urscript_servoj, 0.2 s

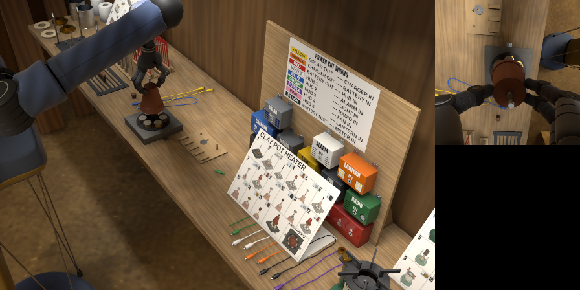R joints 108 2 -118 92 -63 18 0, 738 150 216, -2 0 -100, -100 1 2, 53, tips 0 -35 166, 15 41 173, -15 40 172. Torso joints 874. Base. Camera -129 -1568 1439, 45 63 -63, 82 -57 1
servoj([1.8916, 0.0410, -2.0551, 1.6080, -1.0918, 0.3145, 0.0050])
rq_move(165)
set_thumb([0.000, -0.035, 0.166])
set_index([0.015, 0.041, 0.173])
set_middle([-0.015, 0.040, 0.172])
set_torso([0.874])
set_base([0.000, 0.000, 0.0000])

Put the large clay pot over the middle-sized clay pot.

servoj([1.8909, 0.0395, -2.0549, 1.6060, -1.0921, 0.3155, 0.0047])
rq_move(189)
set_thumb([0.000, -0.031, 0.165])
set_index([0.015, 0.037, 0.173])
set_middle([-0.015, 0.036, 0.172])
set_base([0.000, 0.000, 0.0001])
